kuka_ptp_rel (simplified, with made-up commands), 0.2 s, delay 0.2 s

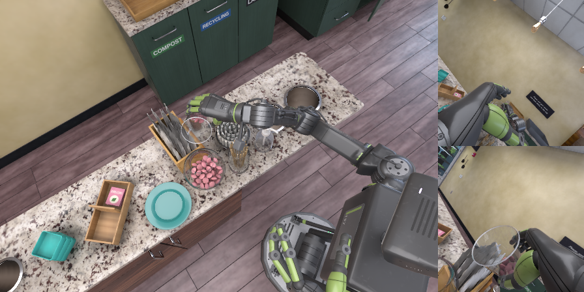R joints 78 19 -38 93 24 -83 35, 645 -102 306, 56 7 -83, 82 9 56, 68, tips 14 6 125, 20 90 125, 4 86 125, -12 84 122, -27 86 109. L joints 122 60 -33 133 -94 79 -40, 251 122 546, 37 -93 -2, -92 -36 -17, 96, tips 15 12 123, 21 -106 124, 4 -106 125, -13 -107 122, -28 -104 102. Torso joints 407. Camera 346 217 1019, 25 -33 -91, -88 -47 -7

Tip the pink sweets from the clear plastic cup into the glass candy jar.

R: PTP_REL {A1 -0.04, A2 0.01, A3 -0.38, A4 0.26, A5 -0.45, A6 0.09, A7 -0.13}
R: GRIP(52.6)
